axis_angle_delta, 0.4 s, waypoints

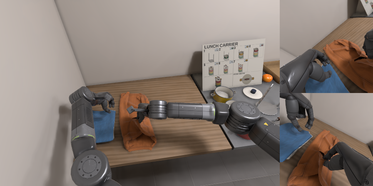R 614 155 99, 4 26 -96, 98 -18 -1, 0, tips 14 39 125, 22 48 125, 7 48 126, -10 43 56, -22 42 51. L 713 281 132, -7 -18 -98, -88 48 -3, 22, tips 15 -28 124, 24 -65 125, 6 -66 125, -10 -40 66, -22 -39 59. Base. Camera 137 284 764, 69 -20 -69, -32 -95 -4

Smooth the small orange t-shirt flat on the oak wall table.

right position: 0.3 1.6 -1.8; rotation: 0.41 -0.87 -0.28 0.2; thumb: 0.3 2.5 -1.0; index: -0.2 -1.0 -0.4; middle: -0.3 -1.0 -0.6; ring: 0.0 0.0 0.0; little: 0.0 0.0 0.0
left position: 0.1 0.0 -0.1; rotation: 0.32 -0.19 0.93 0.5; thumb: 0.0 0.0 0.0; index: 0.1 0.0 0.1; middle: 0.0 0.0 0.0; ring: 0.0 0.0 -0.1; little: 0.0 0.0 0.0
